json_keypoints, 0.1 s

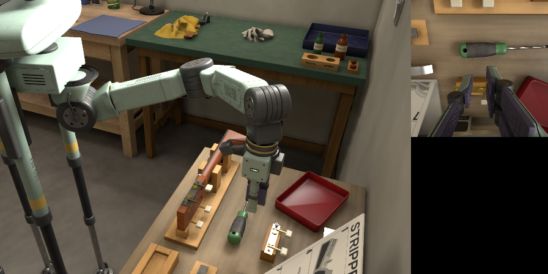R 717 -303 120, 1 0 -100, 32 95 0, 19. Base. Camera 626 -892 689, -3 82 -57, 100 5 3
{"arm": {"points": [716.6, -303.1, 239.6, 711.3, -321.9, 119.6, 723.6, -285.0, 119.6]}, "base": [0.0, 0.0, 0.000]}

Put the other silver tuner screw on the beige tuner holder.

{"arm": {"points": [666.1, -304.7, 258.3, 659.8, -323.2, 138.3, 672.1, -286.4, 138.3]}, "base": [0.0, -0.1, 0.000]}
